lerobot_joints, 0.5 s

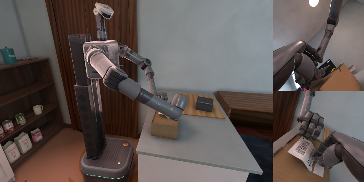R joints 55 62 -84 68 -27 58 83, 548 -186 107, -13 26 -96, 15 96 24, 0, tips 16 41 123, 24 52 125, 6 51 124, -13 51 121. L joints 57 28 -103 74 46 57 14, 483 -149 128, 5 -92 -40, 4 40 -91, 18, tips 17 -27 123, 25 -62 125, 6 -62 124, -14 -62 121. Torso joints 653. Base. Camera 476 -1034 597, -16 91 -37, 99 17 -1
{"right_j1.pos": 54.6, "right_j2.pos": 61.7, "right_j3.pos": -83.8, "right_j4.pos": 68.5, "right_j5.pos": -27.2, "right_j6.pos": 58.2, "right_j7.pos": 82.9, "right_grip.pos": 0, "right_thumb_x.pos": 16.1, "right_thumb_y.pos": 41.2, "right_thumb_z.pos": 122.6, "right_index_x.pos": 23.9, "right_index_y.pos": 52.0, "right_index_z.pos": 125.0, "right_middle_x.pos": 5.6, "right_middle_y.pos": 50.6, "right_middle_z.pos": 124.1, "right_ring_x.pos": -12.9, "right_ring_y.pos": 51.1, "right_ring_z.pos": 120.6, "left_j1.pos": 56.9, "left_j2.pos": 27.5, "left_j3.pos": -102.7, "left_j4.pos": 73.8, "left_j5.pos": 45.5, "left_j6.pos": 57.1, "left_j7.pos": 13.8, "left_grip.pos": 19, "left_thumb_x.pos": 16.9, "left_thumb_y.pos": -27.3, "left_thumb_z.pos": 123.3, "left_index_x.pos": 24.9, "left_index_y.pos": -62.4, "left_index_z.pos": 124.5, "left_middle_x.pos": 5.6, "left_middle_y.pos": -62.1, "left_middle_z.pos": 124.0, "left_ring_x.pos": -13.9, "left_ring_y.pos": -62.1, "left_ring_z.pos": 120.6, "t1.pos": 653.4, "forward.pos": 0.0, "left.pos": 0.0, "turn_left.pos": 0.0}

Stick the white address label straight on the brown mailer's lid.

{"right_j1.pos": 54.4, "right_j2.pos": 61.2, "right_j3.pos": -84.1, "right_j4.pos": 67.8, "right_j5.pos": -27.2, "right_j6.pos": 58.4, "right_j7.pos": 82.8, "right_grip.pos": 0, "right_thumb_x.pos": 16.5, "right_thumb_y.pos": 42.9, "right_thumb_z.pos": 121.7, "right_index_x.pos": 23.9, "right_index_y.pos": 49.3, "right_index_z.pos": 124.5, "right_middle_x.pos": 5.6, "right_middle_y.pos": 49.4, "right_middle_z.pos": 124.5, "right_ring_x.pos": -13.4, "right_ring_y.pos": 51.7, "right_ring_z.pos": 120.4, "left_j1.pos": 56.9, "left_j2.pos": 27.1, "left_j3.pos": -102.7, "left_j4.pos": 73.5, "left_j5.pos": 45.6, "left_j6.pos": 57.0, "left_j7.pos": 13.9, "left_grip.pos": 19, "left_thumb_x.pos": 17.0, "left_thumb_y.pos": -28.4, "left_thumb_z.pos": 123.3, "left_index_x.pos": 25.2, "left_index_y.pos": -61.6, "left_index_z.pos": 124.6, "left_middle_x.pos": 5.6, "left_middle_y.pos": -62.3, "left_middle_z.pos": 124.0, "left_ring_x.pos": -14.4, "left_ring_y.pos": -62.7, "left_ring_z.pos": 120.7, "t1.pos": 653.2, "forward.pos": 0.0, "left.pos": 0.0, "turn_left.pos": 0.0}
